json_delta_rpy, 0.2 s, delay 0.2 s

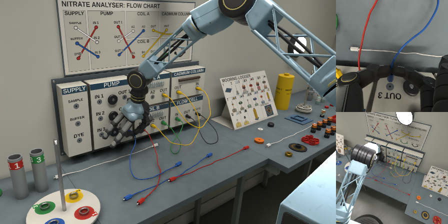R 901 53 111, 23 -2 -97, 6 100 0, 0, tips 0 -14 158, 30 115 165, 0 9 160, -30 117 162. Base. Camera 13 701 652, 67 -65 -37, -68 -73 3

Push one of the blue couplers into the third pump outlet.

{"arm": {"position": {"x": -0.1, "y": 0.0, "z": 0.4}, "rotation": {"roll": 0.0, "pitch": -0.2, "yaw": 0.1}, "ring": {"ring_x": 0.0, "ring_y": -1.1, "ring_z": 1.0}}}
